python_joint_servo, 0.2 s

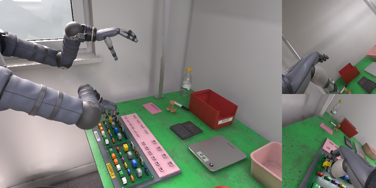R joints 58 9 -94 87 18 -82 93, 522 44 799, 5 -3 -100, 99 -8 5, 9, tips 13 36 123, 24 59 125, 6 60 125, -10 43 56, -22 42 51. L joints 60 13 -50 117 4 -83 47, 584 -26 1193, 65 -18 -74, -71 20 -67, 96, tips 15 12 123, 21 -106 124, 4 -106 125, -13 -107 122, -28 -104 102. Torso joints 723. Base. Camera 239 -823 1421, 42 78 -46, 89 -46 3
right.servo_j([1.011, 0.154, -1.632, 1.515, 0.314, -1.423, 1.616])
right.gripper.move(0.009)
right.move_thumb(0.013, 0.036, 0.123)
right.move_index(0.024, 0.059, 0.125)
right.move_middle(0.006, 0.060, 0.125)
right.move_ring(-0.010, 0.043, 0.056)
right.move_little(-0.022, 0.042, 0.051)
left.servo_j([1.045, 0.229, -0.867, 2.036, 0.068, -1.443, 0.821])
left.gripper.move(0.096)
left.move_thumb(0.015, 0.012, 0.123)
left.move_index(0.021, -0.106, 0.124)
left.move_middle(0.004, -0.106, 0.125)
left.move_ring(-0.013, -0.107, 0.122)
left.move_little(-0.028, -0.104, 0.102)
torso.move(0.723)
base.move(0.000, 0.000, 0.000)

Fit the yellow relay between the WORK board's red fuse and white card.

right.servo_j([1.004, 0.148, -1.634, 1.495, 0.328, -1.419, 1.606])
right.gripper.move(0.000)
right.move_thumb(0.017, 0.064, 0.111)
right.move_index(0.021, 0.045, 0.120)
right.move_middle(0.005, 0.045, 0.119)
right.move_ring(-0.010, 0.043, 0.055)
left.servo_j([1.047, 0.229, -0.865, 2.026, 0.073, -1.437, 0.819])
torso.move(0.722)
